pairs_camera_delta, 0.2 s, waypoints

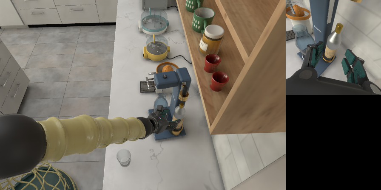R 132 114 970, 61 -7 79, 66 60 -45, 66. Camera 1082, -1 -60 -80

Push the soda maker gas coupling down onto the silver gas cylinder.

position x=-1 y=-35 z=-42 rotation rx=-0.5 ry=+1.1 rz=+2.3 grip=-25
